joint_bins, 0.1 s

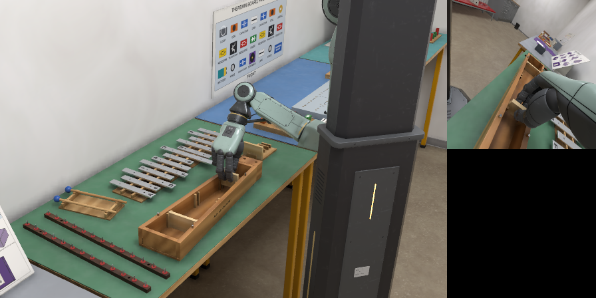R joints -39 -9 116 40 -106 -83, 218 276 74, -1 3 -100, -70 71 3, 5, tips 20 44 148, 31 68 149, 9 67 150, -14 51 68. Torso joints 706. Base. Camera -1387 787 994, 86 -26 -44, -28 -96 3

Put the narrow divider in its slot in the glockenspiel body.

128 128 127 128 129 127 0 128 128 128 128 128 128 128 128 128 128 128 128 128 128 128 128
